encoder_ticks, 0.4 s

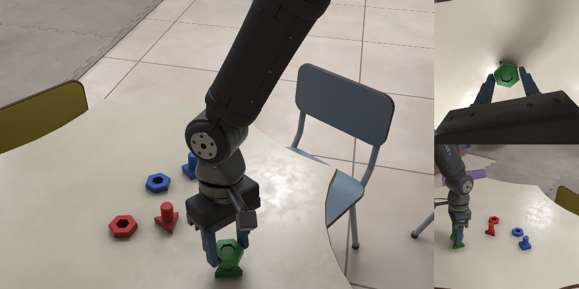R joints -39 72 84 8 30 25, 397 330 577, -12 -2 -99, -13 99 0, 53. Camera -37 587 1172, 70 -39 -60, -49 -87 -1
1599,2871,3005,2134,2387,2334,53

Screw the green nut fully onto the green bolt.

1616,2868,3044,2264,2299,2815,43
